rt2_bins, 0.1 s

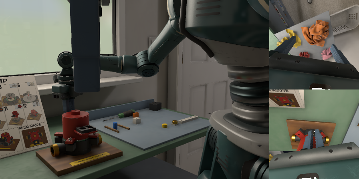R 459 -427 127, 0 0 -100, -65 -76 0, 10. L 345 282 365, 0 0 -100, 0 100 0, 110. Base. Camera 333 563 393, -12 -98 -17, -99 12 0

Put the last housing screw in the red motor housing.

0 136 139 125 128 128 139 239 128 128 128 128 128 128 0 128 128 128
